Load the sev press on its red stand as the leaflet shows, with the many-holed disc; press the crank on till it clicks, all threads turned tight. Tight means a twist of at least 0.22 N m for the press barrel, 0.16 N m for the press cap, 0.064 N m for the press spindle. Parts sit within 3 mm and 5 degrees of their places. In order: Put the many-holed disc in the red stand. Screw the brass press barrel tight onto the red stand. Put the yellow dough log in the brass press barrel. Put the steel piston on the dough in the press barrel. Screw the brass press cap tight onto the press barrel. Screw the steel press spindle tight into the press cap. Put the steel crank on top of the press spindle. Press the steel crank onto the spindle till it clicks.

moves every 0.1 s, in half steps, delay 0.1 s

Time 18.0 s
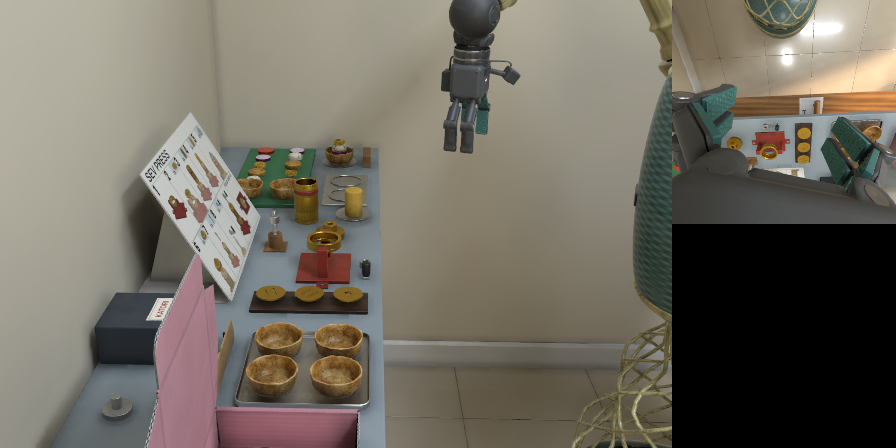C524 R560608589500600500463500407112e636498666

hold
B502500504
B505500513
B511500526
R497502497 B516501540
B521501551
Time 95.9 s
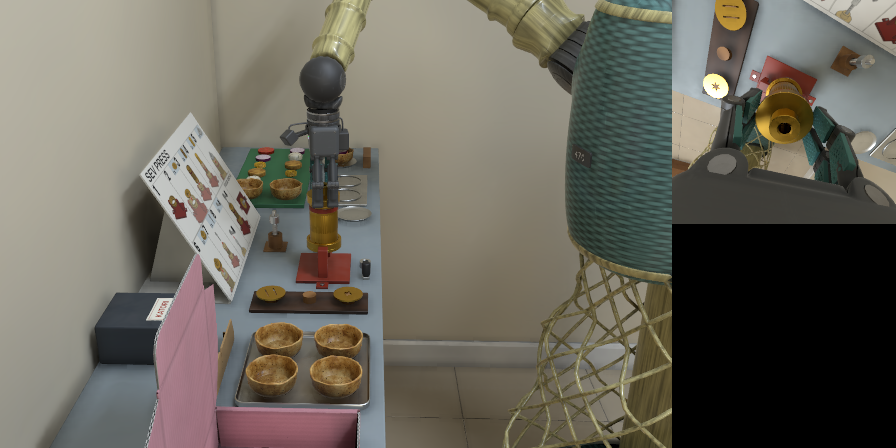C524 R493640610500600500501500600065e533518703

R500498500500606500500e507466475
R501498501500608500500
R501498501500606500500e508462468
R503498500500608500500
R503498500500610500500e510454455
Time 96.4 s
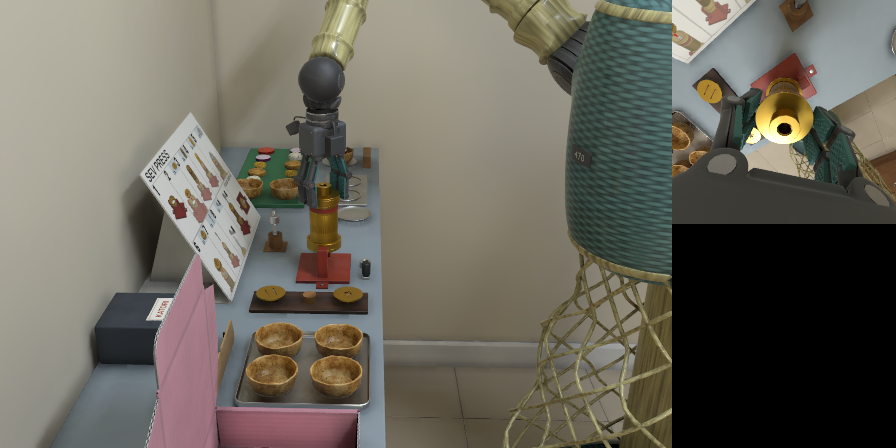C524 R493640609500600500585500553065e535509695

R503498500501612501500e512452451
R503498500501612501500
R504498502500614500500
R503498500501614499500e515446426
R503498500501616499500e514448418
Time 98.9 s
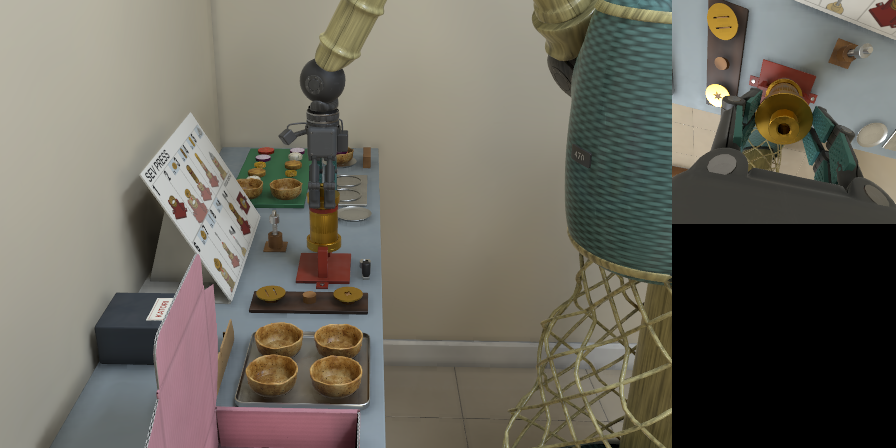C524 R493641610500600500510500599065e554481591

R501496499
hold
hold
R501496499500498500511
hold
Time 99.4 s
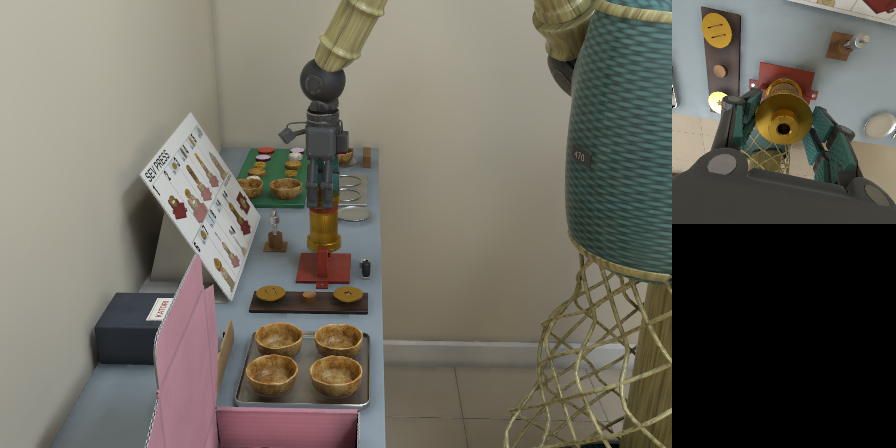C524 R493641610500600500516500599065e554482590

hold
hold
R500500500500492500500
R500500500500452500500
R501500499501410499500
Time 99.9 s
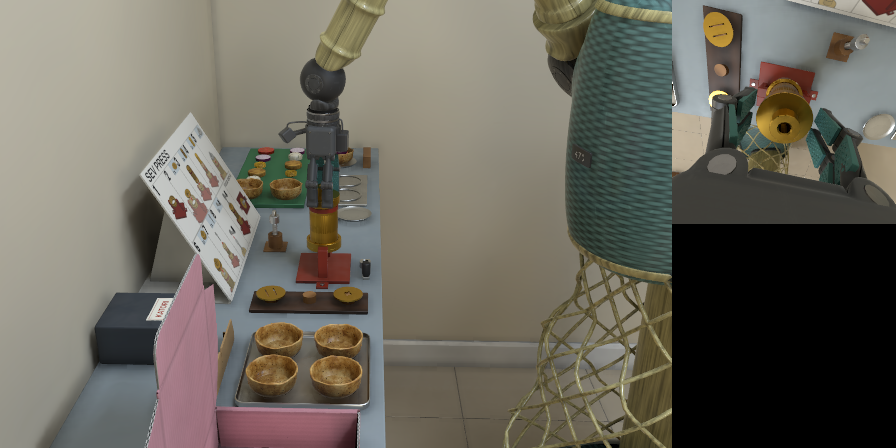C524 R493641610500600500513500599076e555481590

R501500501501390499500e480482584
R501500501500386500500
R500500500500386500500
R500500500500386500500
R500498497500386500500
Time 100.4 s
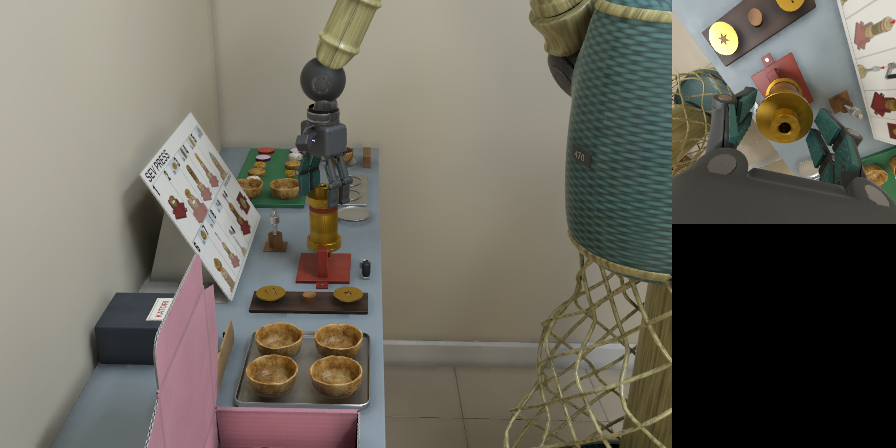C524 R493641610500600500425500566076e551477610

R500500500500386500500e483498582
R501500501500386500500
R500500500501388499500
R500500500501386499500e483510579
R501500499500388500500
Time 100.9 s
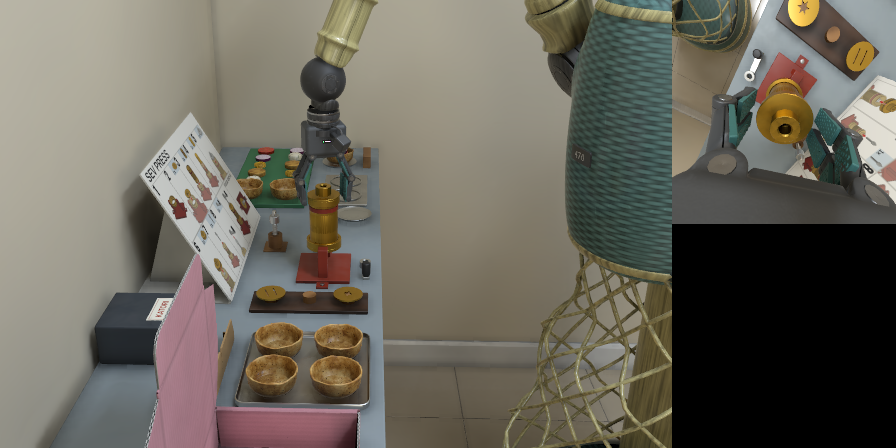C524 R493641610500600500406500466076e547477630

R501500501500388500500
R500500500500386500500e481522589
R501500499500386500500
R500500500500388500500
R500500500500386500500e478538594
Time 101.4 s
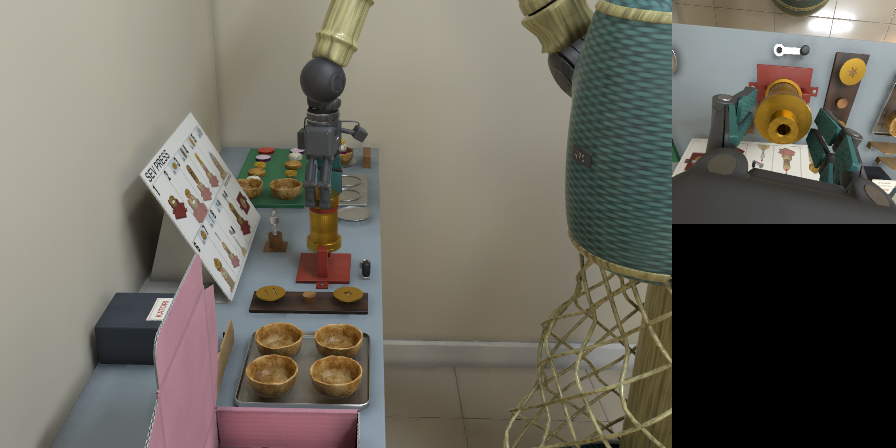C524 R493641610500600500485500401076e542482654

R500500500500386500500
R500502500500388500500e480548587
R501500499500386500500
R501500499500386500500e485554577
R501500499500394500500
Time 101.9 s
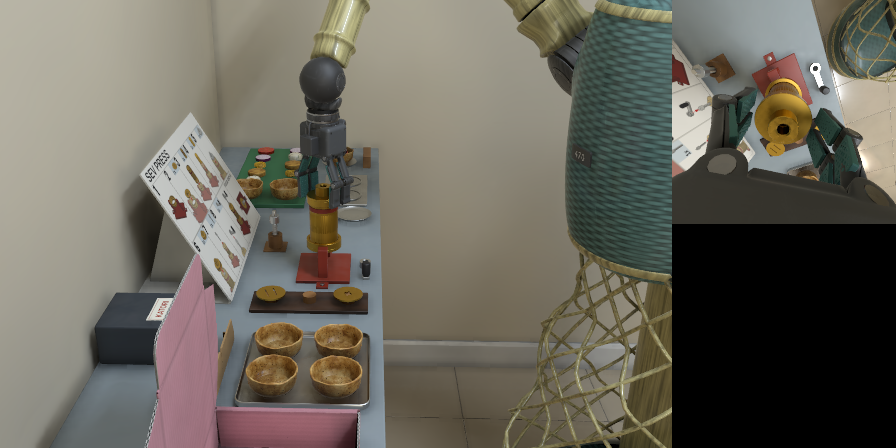C524 R493641610500600500580500440076e538494678

R500500500500434500500
R500500500500476500500
hold
hold
hold
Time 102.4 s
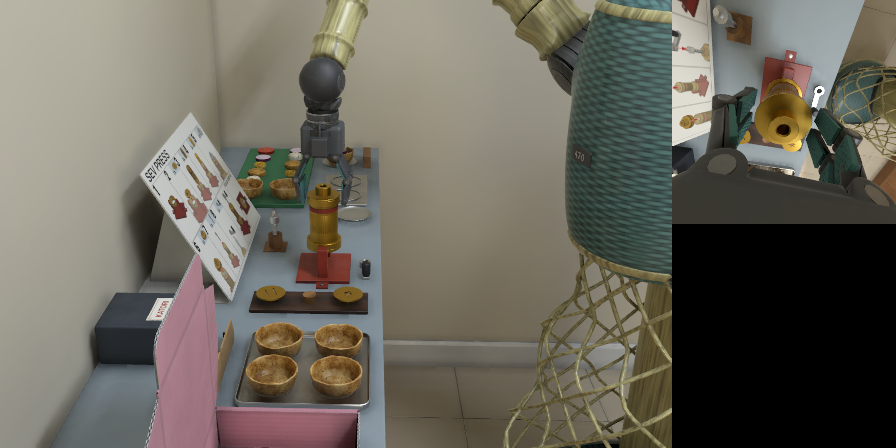C524 R493641610500600500599500487076e536501686

hold
R501500499500500500484
Re500504503
hold
hold
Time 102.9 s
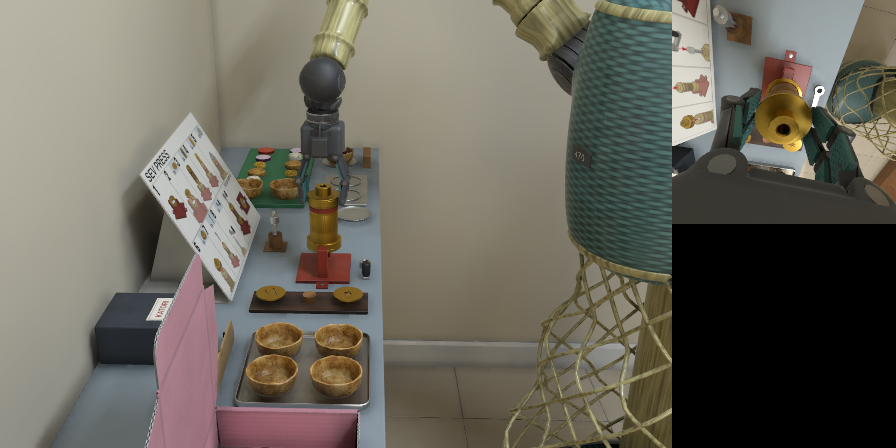C524 R493641610500600500599500487066e536501687

R503500500500526500500
R503500500500572500494e506468459
R503500500501604499500
R501498499501614499500e514450427
R503498500501616499500
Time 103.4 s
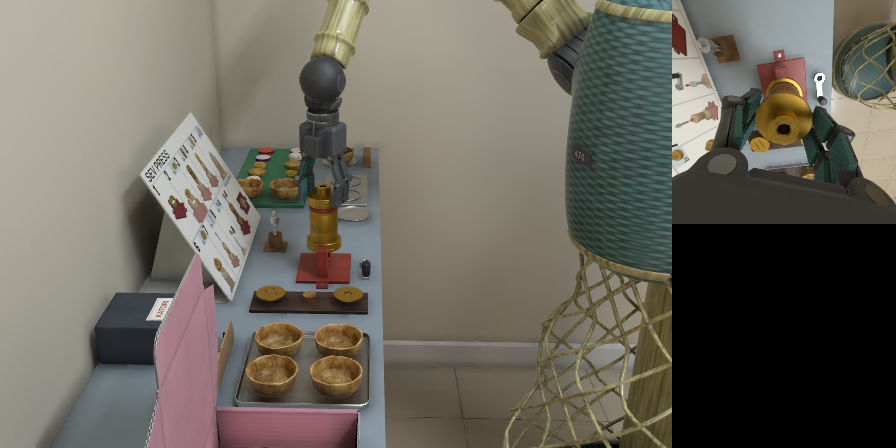C524 R493641610500600499584500445065e537495679

R503498500500614500500e518454417
R503498500500614500500
R503498500500614500500
R503498500500614500500e520468413
R503496500500614500500
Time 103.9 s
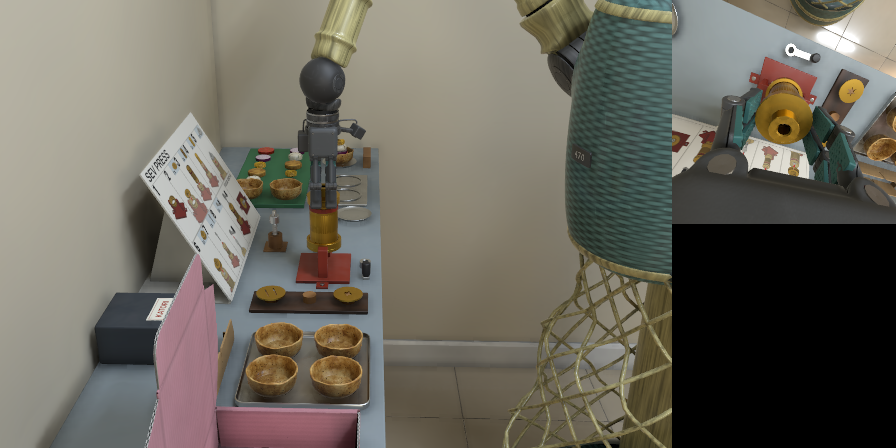C524 R493641610500600500492500400065e542483656

R503496500500614500500
R503496500500614500500
R503496500500614500500e518484420
R503496500501616501500
R503496500501614501500e520492421
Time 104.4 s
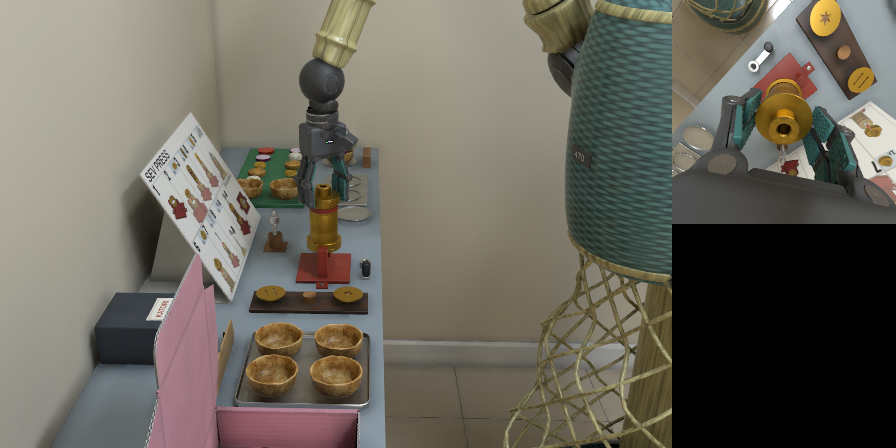C524 R493641610500600499409500459065e546478634

R503496500501614501500
R503496500500614500500
R503496500500616500500
R503496500500616500500e521504417
R503496500501614499500e520508419
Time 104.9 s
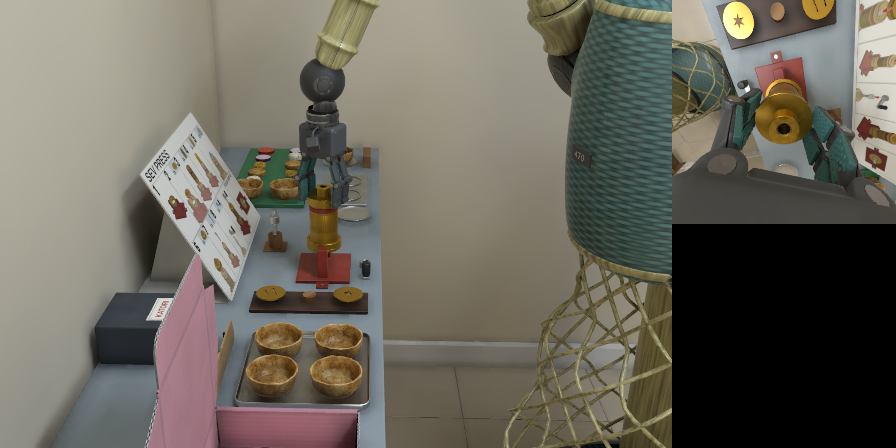C524 R493641610500600499420500561065e550477613

R503494500501614499500
R501496499500616500500
R501496499501592501500
R504496499503548500504
hold
